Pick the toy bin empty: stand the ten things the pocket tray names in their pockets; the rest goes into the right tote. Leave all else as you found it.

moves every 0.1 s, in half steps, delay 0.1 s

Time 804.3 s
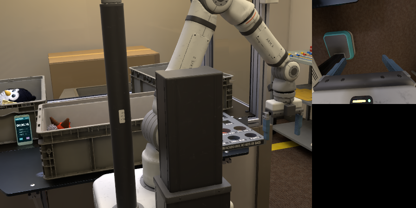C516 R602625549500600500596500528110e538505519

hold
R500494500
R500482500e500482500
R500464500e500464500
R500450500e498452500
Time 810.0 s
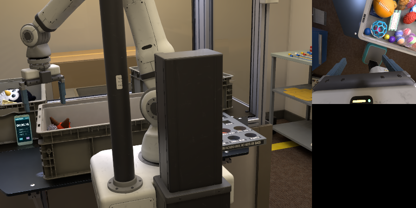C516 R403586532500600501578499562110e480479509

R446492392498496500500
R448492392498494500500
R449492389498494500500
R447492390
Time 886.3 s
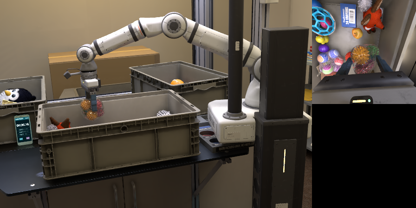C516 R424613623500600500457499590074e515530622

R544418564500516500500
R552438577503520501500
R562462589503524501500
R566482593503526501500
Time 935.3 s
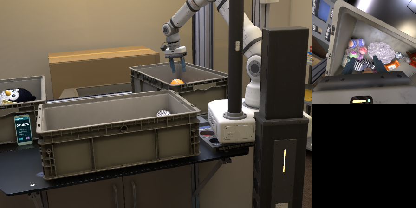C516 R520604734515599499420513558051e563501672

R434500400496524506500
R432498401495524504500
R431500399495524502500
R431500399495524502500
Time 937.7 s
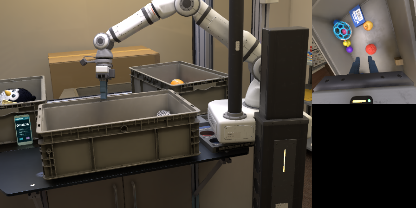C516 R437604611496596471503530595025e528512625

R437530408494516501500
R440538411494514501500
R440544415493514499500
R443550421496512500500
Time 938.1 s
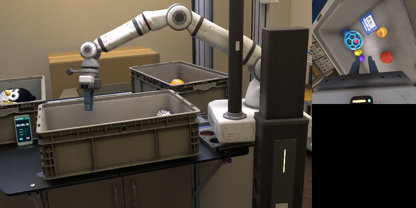C516 R425611592494594468514533593025e518524617

R447554425496510500500
R455552435496508502500
R465544452
R478528470498502501500
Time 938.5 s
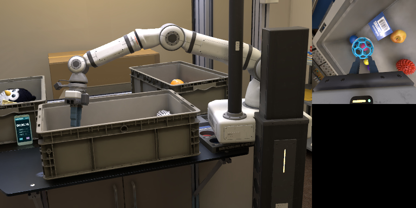C516 R415621577492594466521535591025e510542610

R488514488
hold
hold
hold
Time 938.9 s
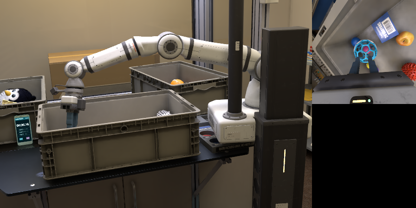C516 R413624574492593465521536591025e508550608

hold
R504518498
R506536495501502502500
R507548490
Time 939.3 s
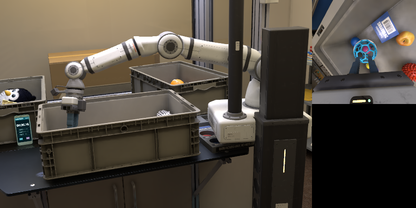C516 R413626574492593465521536591025e508550608

R503546488501500502500
R501542488
R498534490
R497518493
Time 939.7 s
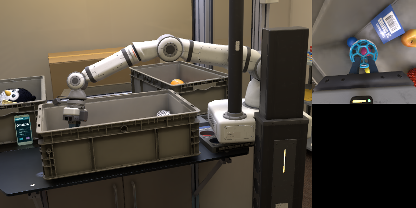C516 R414635572491593466521536591025e508552606

hold
hold
R501498502500500500475
hold
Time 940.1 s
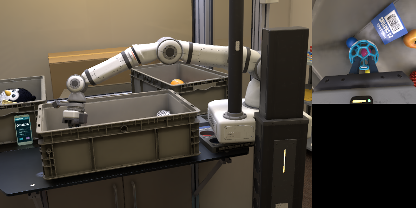C516 R414637571491593466521536591025e507555606

hold
hold
hold
hold
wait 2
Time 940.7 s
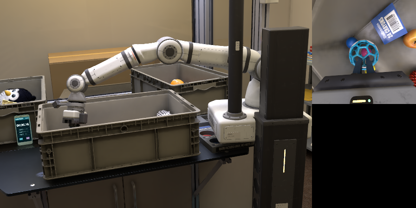C516 R414637571491593466521535591011e507554606

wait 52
R499478507
R499454513
R502434523
R506428528501500502500
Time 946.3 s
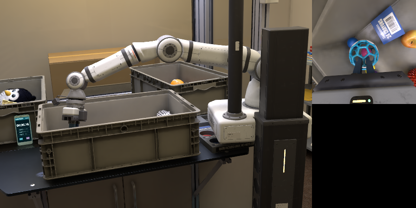C516 R413633573491593466521536591011e508552606

R508420538501498502500
R514410546503496501500
R521404556503494503500
R527402560503492503500
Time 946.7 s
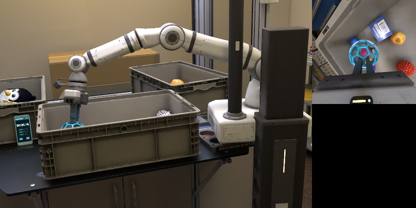C516 R415617580490594466520535592011e511540610

R532404567505492502500
R532408571506492504500
R533418579509488505500
R537428587511486504500
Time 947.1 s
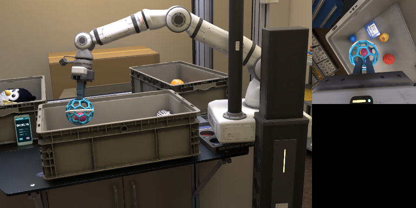C516 R421598593489594469514532594011e519524616

R541444596513482505500
R544458603514478507500
R546472609517476508500
R548484612517474508500
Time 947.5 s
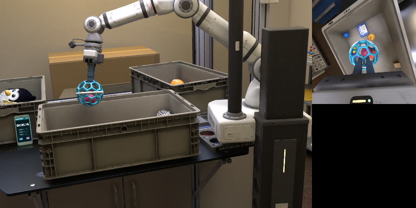C516 R429585612488596475500525597011e527512624

R548494612518474507500
R548498612518474507500
R548500612520472506500
R548500612520472506500
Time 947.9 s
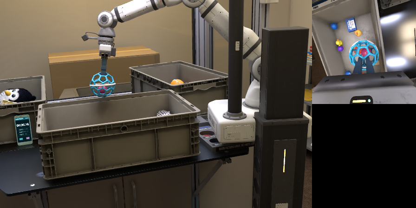C516 R438583635486598485481512597011e536504631

R548500612520472506500
R548498612520472504500
R548500612519472503500
R546500613521474502500
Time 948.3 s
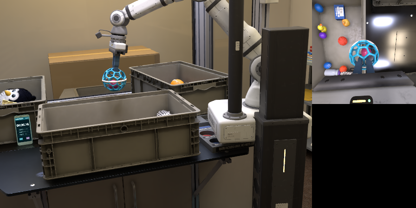C516 R448584658484599495462498592011e544498637

R546500613521474502500
R547498610521472502500
R548498612521472502500
R548498612522472499500
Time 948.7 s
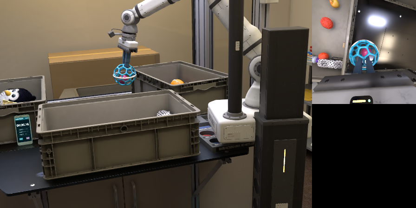C516 R457584682482598506445485582011e549496644

R548496612522474499500
R547498610522474499500
R548498612521474497500
R546498613523474496500
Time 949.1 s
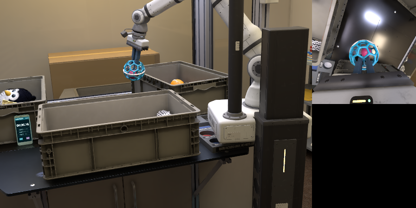C516 R467583705480597516430474567011e554495650

R546498613523474496500
R548498612523474496500
R548498612522474495500
R548498612522474495500
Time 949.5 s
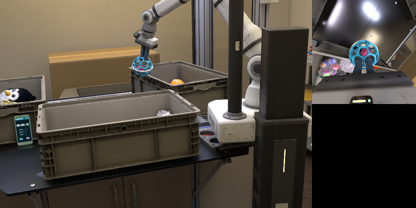C516 R476583728478594526419467548011e558496658

R545498611521474493500
R545496611521474493500
R548496612523476492500
R548498612523476492500
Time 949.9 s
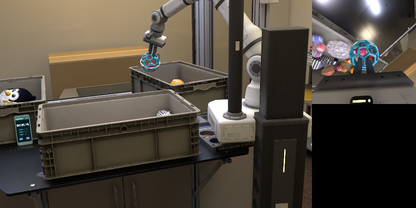C516 R486583751476590535410466527011e561499666

R548498612523476492500
R545502611521478493500
R547506610518482492500
R546510609516484493500
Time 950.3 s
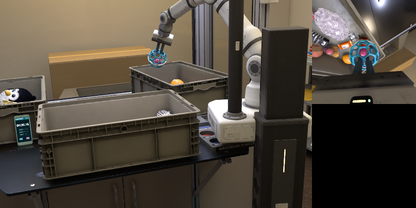C516 R495583774474586545405469506011e563504676

R546516607515486493500
R542526604513490494500
R533546593509492496500
R521566581507494497500
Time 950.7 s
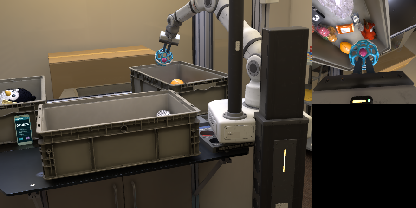C516 R504586796474582550404473494011e565514689

R507584560
R495594544
R488600532
R486600528
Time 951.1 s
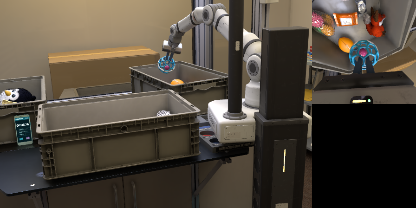C516 R507603810474581552404475490011e564530699

R487600525
R487598525
R488584523
R490568517
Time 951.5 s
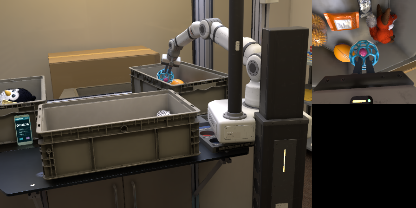C516 R504623815474581552404475490011e561547706

R492550512
R495538509
R496522506
hold
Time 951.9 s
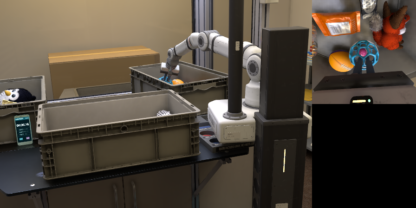C516 R502635818474581552404475490011e559561709

hold
hold
hold
hold
hold
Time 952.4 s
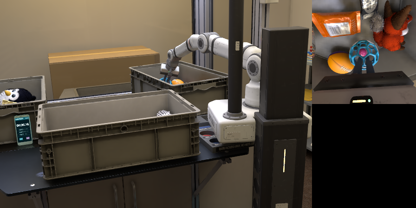C516 R502636819474581552404475490011e559562709

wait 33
R502502499
R502504499500500500512
hold
hold
hold
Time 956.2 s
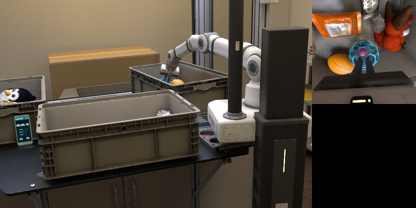C516 R502637819474581552404475490015e559562709

R500500500
hold
R501496497
R504476489
